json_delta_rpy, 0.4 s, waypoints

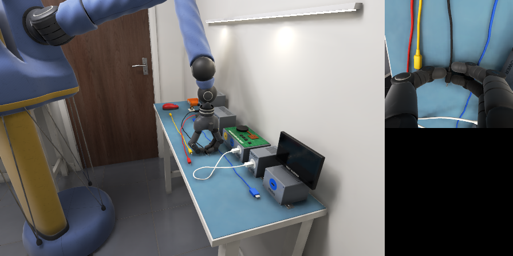R 247 -903 2, -1 0 -100, 82 -57 0, 9, tips 0 -17 159, 15 14 160, -15 15 160. Base. Camera -471 -1287 491, 77 48 -42, 53 -85 0

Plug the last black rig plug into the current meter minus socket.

{"arm": {"position": {"x": -0.5, "y": 0.2, "z": -1.6}, "rotation": {"roll": 0.1, "pitch": 0.1, "yaw": 0.0}, "grip": 0.00, "thumb": {"thumb_x": 0.0, "thumb_y": 16.2, "thumb_z": -10.4}, "index": {"index_x": 0.0, "index_y": -13.6, "index_z": -7.3}, "middle": {"middle_x": 0.0, "middle_y": -13.5, "middle_z": -7.3}}}
